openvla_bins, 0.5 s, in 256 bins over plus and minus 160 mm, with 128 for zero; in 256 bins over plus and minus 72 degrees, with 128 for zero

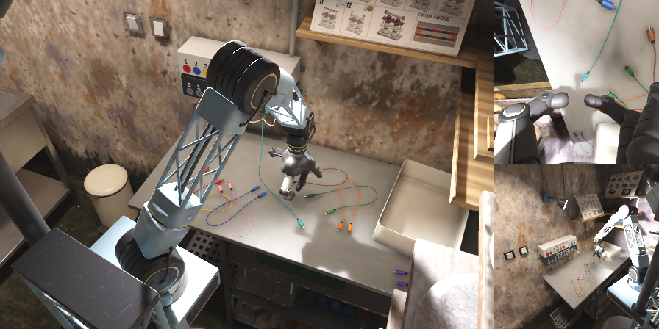R 167 99 1393, 3 83 56, 58 -47 67, 24, tips 0 -25 158, 30 125 157, 0 23 160, -30 124 157. Base. Camera 1239, -2 -70 -72

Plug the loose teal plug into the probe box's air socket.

157 169 156 143 162 149 41 128 128 128 128 128 128 128 128 128 128 128 128 128 128 128
